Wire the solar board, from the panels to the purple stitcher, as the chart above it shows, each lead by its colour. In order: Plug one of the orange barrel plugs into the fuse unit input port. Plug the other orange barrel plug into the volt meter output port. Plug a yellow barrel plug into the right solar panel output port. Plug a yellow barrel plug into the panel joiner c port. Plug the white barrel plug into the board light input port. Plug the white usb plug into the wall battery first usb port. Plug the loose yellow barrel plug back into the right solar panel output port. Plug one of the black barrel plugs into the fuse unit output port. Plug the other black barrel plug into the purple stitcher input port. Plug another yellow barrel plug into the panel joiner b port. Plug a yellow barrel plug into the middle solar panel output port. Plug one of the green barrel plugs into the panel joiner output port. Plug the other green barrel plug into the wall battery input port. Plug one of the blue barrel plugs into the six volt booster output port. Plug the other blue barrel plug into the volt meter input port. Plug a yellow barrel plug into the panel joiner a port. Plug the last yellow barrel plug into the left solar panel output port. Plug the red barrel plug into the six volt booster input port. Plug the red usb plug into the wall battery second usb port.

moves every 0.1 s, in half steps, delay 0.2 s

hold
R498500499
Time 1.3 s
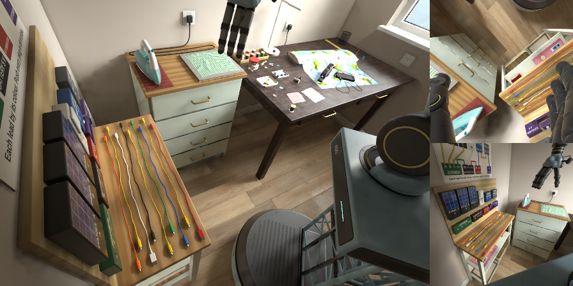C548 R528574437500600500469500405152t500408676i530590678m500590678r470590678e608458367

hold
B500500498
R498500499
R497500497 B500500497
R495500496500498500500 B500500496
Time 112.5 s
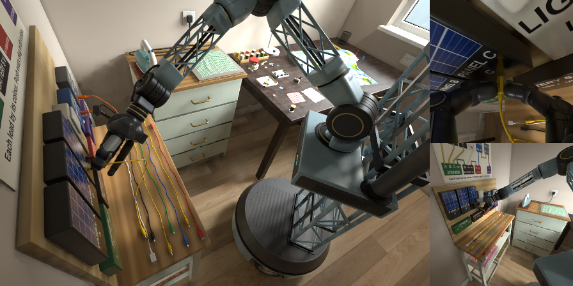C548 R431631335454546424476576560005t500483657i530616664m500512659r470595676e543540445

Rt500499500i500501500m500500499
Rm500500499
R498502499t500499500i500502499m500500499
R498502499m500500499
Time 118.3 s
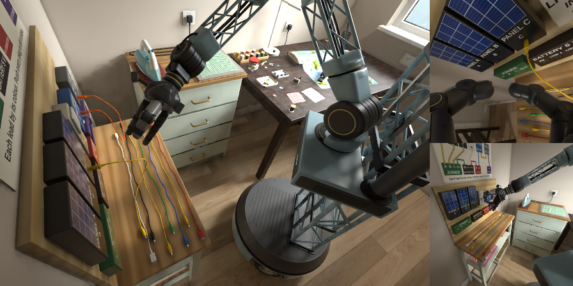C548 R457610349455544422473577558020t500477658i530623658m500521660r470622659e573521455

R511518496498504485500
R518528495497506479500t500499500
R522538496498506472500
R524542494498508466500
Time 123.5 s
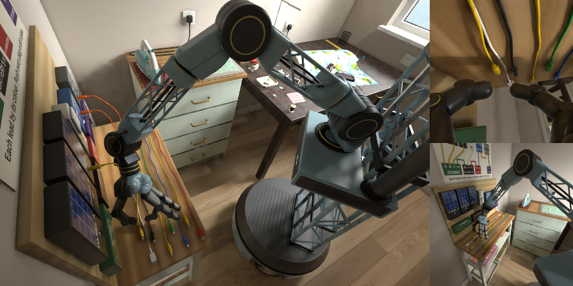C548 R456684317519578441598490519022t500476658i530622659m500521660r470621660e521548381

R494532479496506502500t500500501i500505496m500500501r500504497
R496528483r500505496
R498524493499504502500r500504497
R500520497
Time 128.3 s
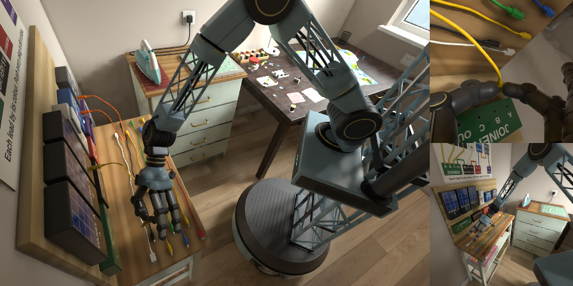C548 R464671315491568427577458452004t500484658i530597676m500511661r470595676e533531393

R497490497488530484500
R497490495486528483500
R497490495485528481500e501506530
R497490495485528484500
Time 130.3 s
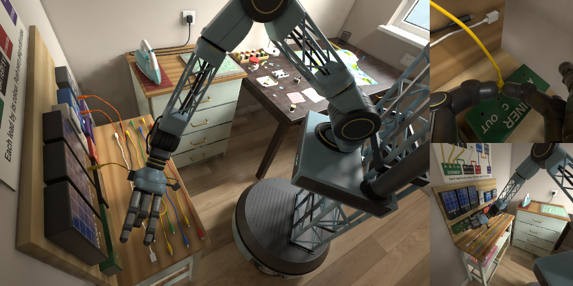C548 R454666309476556421536429439004t500483658i530594677m500511661r470594677e531534399

R475496492501498498500
R481498494
R487498494
R491500495
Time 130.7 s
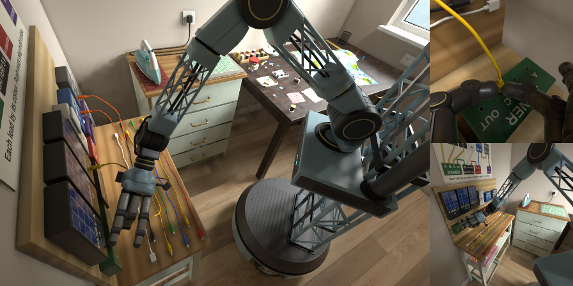C548 R449665307479558421536429439004t500483658i530594677m500511661r470594677e530535395

R493500496t500507495i500501500m500488493r500500499
Rt500509495m500486492
Rt500510493m500484490
Rt500511493m500482489
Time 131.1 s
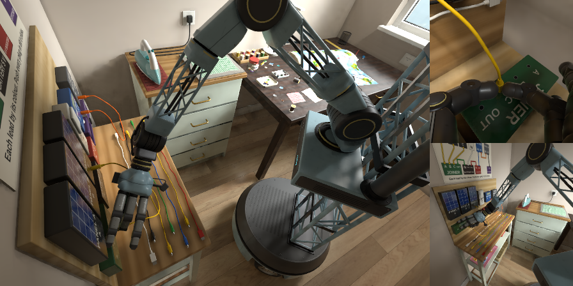C548 R448665307479558421536429439004t500483658i530595676m500511661r470594677e529536394

Rt500513492m500480487
Rt500514491m500478485
Rt500513491m500479486
Rt500507496m500489494
R500500500t500499500m500499500
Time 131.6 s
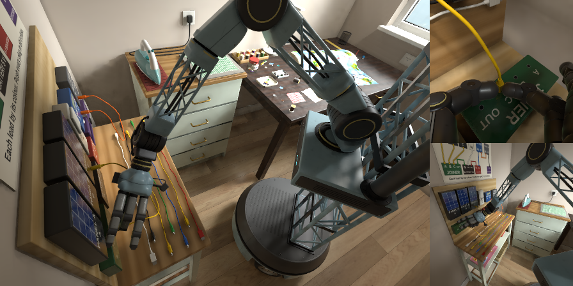C548 R448665307479558421536429439004t500484658i530595676m500511661r470594676e529536394

R500500500499502502500m500501500
R500502497497504503500t500499500
R501504496496508507500t500498500m500502500
R501508493492514512500i500502499m500503500r500502499
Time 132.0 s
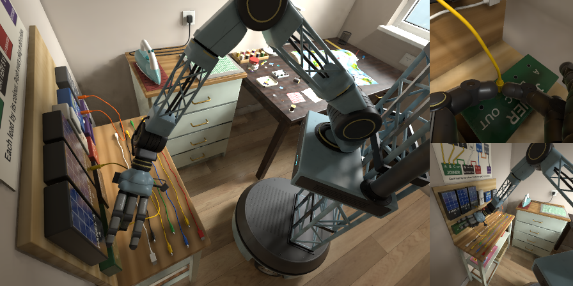C548 R448665307477557421536429439005t500483658i530595676m500511661r470594676e529536395

R502506494492514512500t500494500i500505497m500507500r500506498
R502506494494510510500t500492500i500517491m500510499r500515492e492514527
Rt500494500i500519489r500517491
R500502500499502502500t500499500i500517489m500503500r500516490
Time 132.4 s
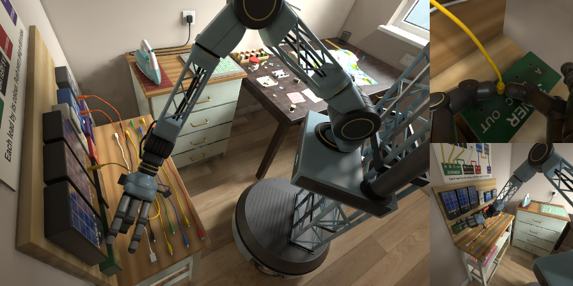C548 R448666305467551421536429439013t500479658i530598675m500516661r470598674e528538400

Rt500502500i500511492m500499500r500514490
Ri500510492r500512491
Rt500502500i500508493m500499500r500509493
Rt500505500m500497500
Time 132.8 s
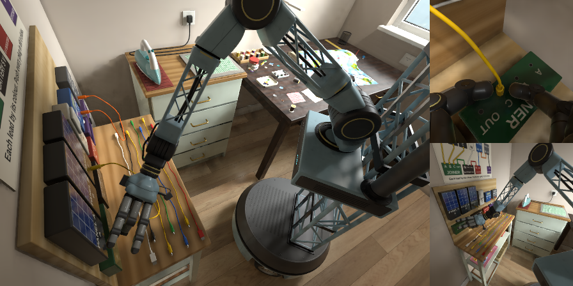C548 R448667305465550421536429439020t500477658i530619662m500521660r470618663e528539402

Ri500502498m500495500
Rt500504500m500495500
Rt500504500m500495500
Rt500504500m500495500
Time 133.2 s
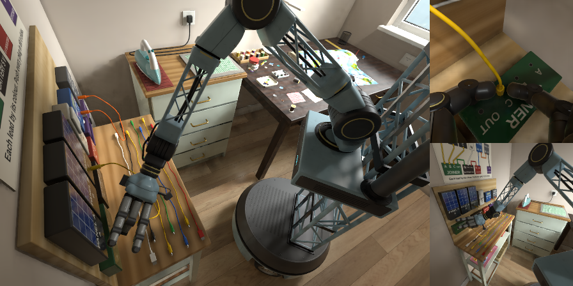C548 R448667305465550421536429439012t500481658i530622659m500516660r470625657e528539402

Rt500499499m500499499
Rt500503497i500501499m500492495r500498502
R498498499t500508494i500497502m500484490r500494505
R497500497t500512492i500493505m500480487r500491508
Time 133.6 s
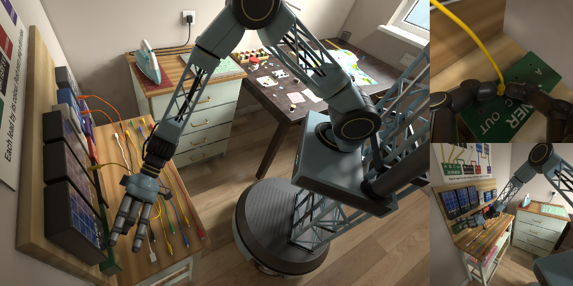C548 R448667305465550421536429439009t500482658i530622659m500515661r470625657e528539402

R494500498i500492506m500482489r500492507
R491500495t500512493i500495504m500481489r500492506
R490500494t500512495i500498501r500492506
R488502492
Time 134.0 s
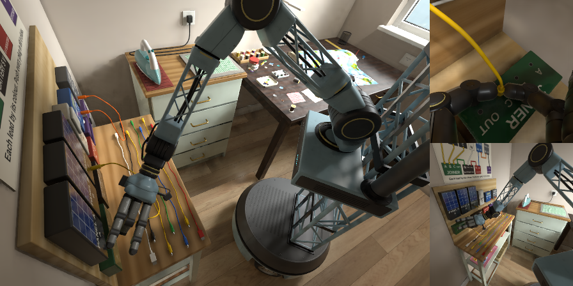C548 R447666304465550421536429439005t500484656i530610669m500512658r470616664e527540402

R488502492i500499500r500498501
Ri500495503
Ri500493504
R495500496i500493504r500497502
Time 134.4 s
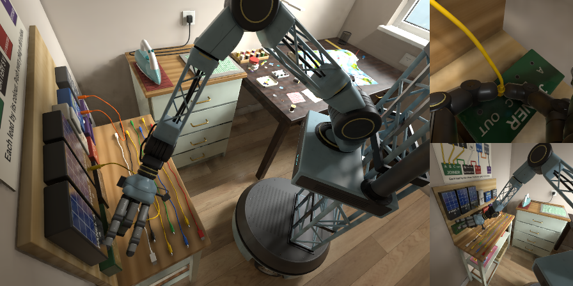C548 R446667304465550421536429439005t500484656i530608670m500512658r470608670e527540401

R500500500r500495503
R503498503i500496502
R503498503
R503500503
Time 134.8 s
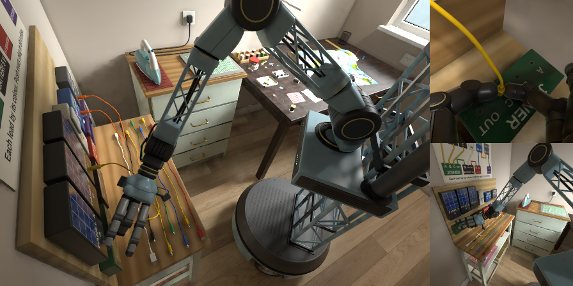C548 R446666304465550421536429439005t500484657i530601674m500512659r470604673e527540401

Rt500512493i500497501r500498501
hold
hold
R502500501t500508495i500499500m500486492
Rt500502499i500501500m500495498
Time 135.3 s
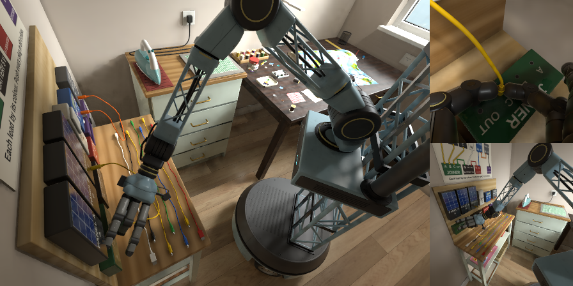C548 R446666304465550421536429439006t500484657i530596676m500513659r470602674e527540401

Rt500499500m500499500r500501500
R503500503m500501500
R506500502t500499500
Rm500500499
Rt500497499m500502499
Rt500497499r500500499
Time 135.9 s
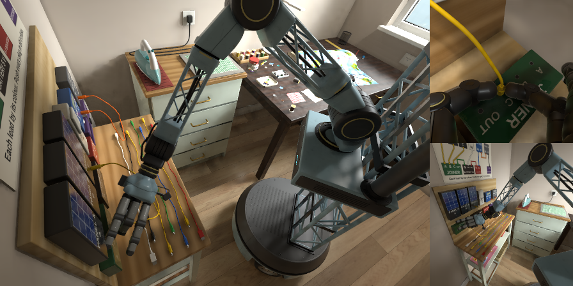C548 R447666305465550421536429439009t500482658i530598675m500515660r470603673e527540401

Rt500497499m500503499
Rt500499500i500509495m500502500r500507495
Rt500502501i500527481m500499501r500523483
Rt500505501m500496501
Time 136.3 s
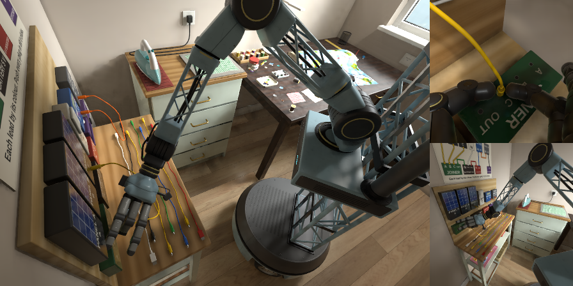C548 R447666305465550421536429439014t500479657i530598676m500517659r470602674e527539401

Rt500505501
Rt500505500m500495500
Rt500499500m500499500
Rt500503497i500498502m500492495r500497503
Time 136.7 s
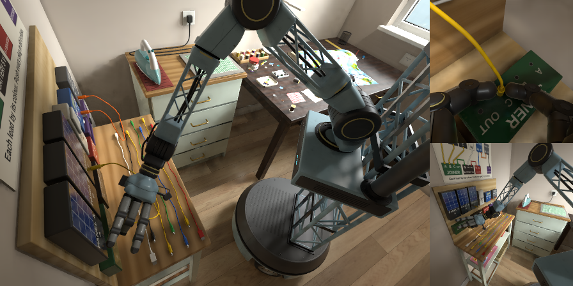C548 R447666305465550421536429439009t500483658i530623658m500515660r470624658e527539402

Rt500508494i500495504m500484490r500494505
Rt500512493i500492506m500480487r500493506
Ri500492506r500492506
Rt500512494i500492506m500481489r500492506
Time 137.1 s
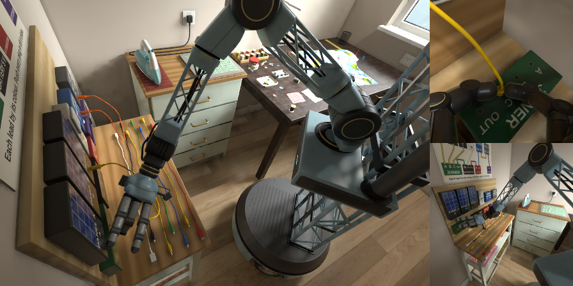C548 R447666304465550421536429439006t500483657i530621660m500513659r470620660e527539401

R499500502t500512494i500492505r500492506
R496500499i500492505r500492505
R493500496i500492505r500492505
R490500494i500494504r500492505
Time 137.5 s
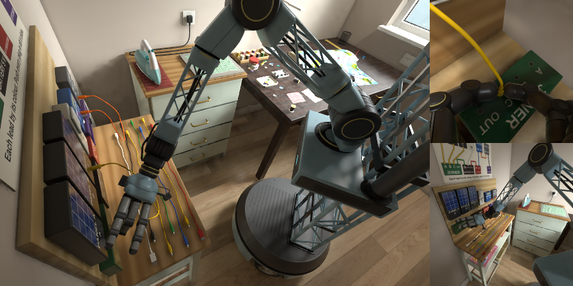C548 R447666304465550421536429439005t500484657i530612666m500513659r470612666e527540401

R489502491i500494504r500492505
R486502488i500494504m500480489r500492504
R484502488i500493504
R485500490i500493504r500496502
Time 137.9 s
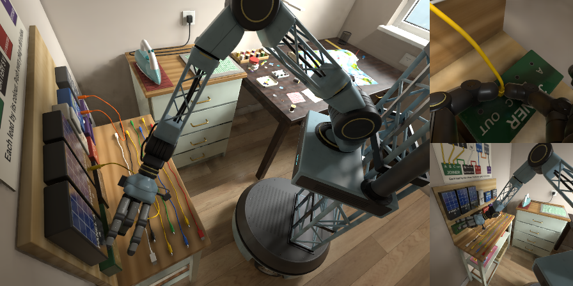C548 R447667304465550421536429439005t500484656i530604671m500513659r470603673e527540401

R490500494i500494503r500496501
R494500498
R499498502
R502498501
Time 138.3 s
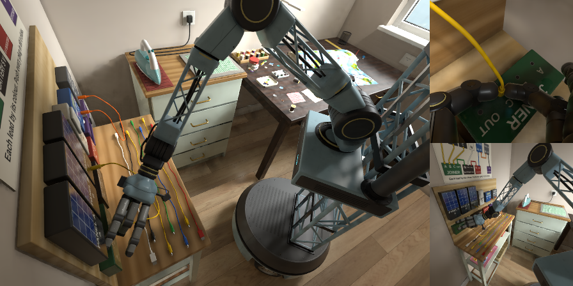C548 R446667304465550421536429439005t500484656i530596676m500513658r470595676e527540401

R502498501
hold
hold
Rt500506497m500489495
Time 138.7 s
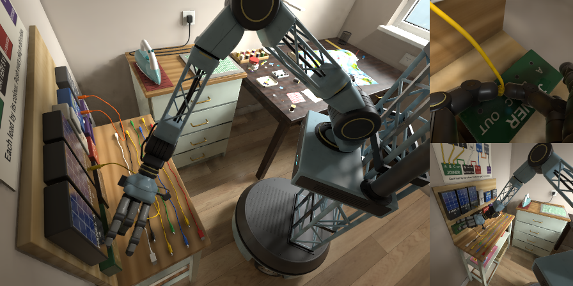C548 R447666304465550421536429439005t500484657i530595676m500513659r470594676e527540401

Rt500500499m500499500
Rt500499500m500500499
Rm500500499
Rt500499499m500500499
Rt500499500i500502499m500501500r500502499
Rt500495500i500505497m500505500r500506498
Rt500494501i500516491m500506500r500518491
Rt500495501i500517490r500518490
Rt500499501i500516490r500516490
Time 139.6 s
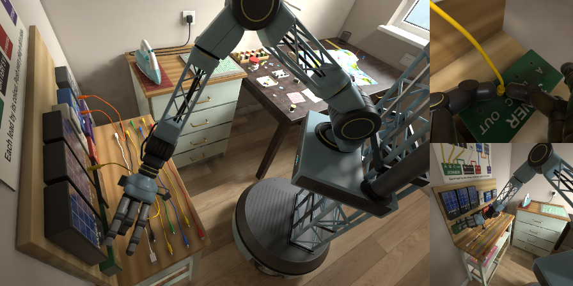C548 R447666304465550421536429439014t500480657i530598675m500517660r470598674e527540401

Ri500513491m500500501r500514490
Ri500510493r500511492
R503498503i500508494r500507494
R509498505i500505496
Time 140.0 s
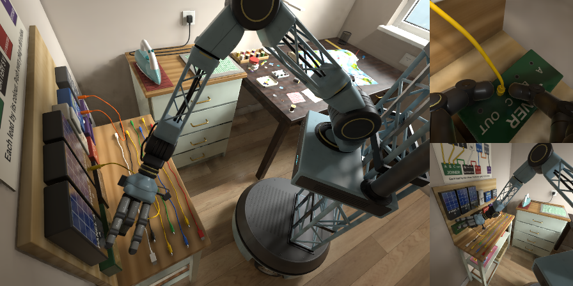C548 R447666304465550421536429439020t500478658i530619661m500520660r470622660e527540401

R522496511r500502498
R534494519r500504496
R549494526
R562496533
